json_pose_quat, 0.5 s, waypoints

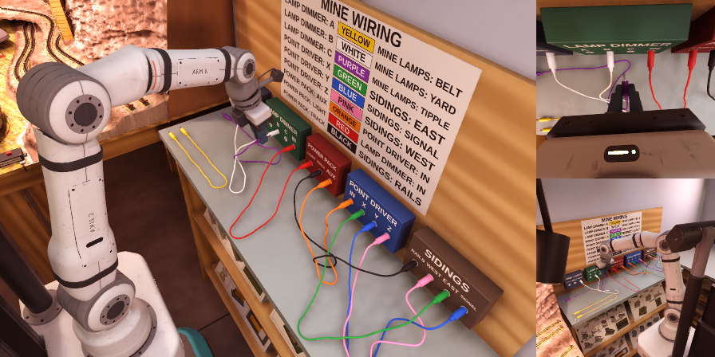R 537 171 109, 25 2 -97, 7 -100 0, 10. Camera 150 -527 727, 36 62 -69, 86 -52 -2
{"arm": {"position": [0.537, 0.171, 0.109], "rotation": [0.004, -0.991, -0.035, -0.128], "gripper": 0.010}}

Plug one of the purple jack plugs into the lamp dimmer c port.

{"arm": {"position": [0.566, 0.160, 0.089], "rotation": [-0.002, -0.992, -0.003, -0.125], "gripper": 0.000}}
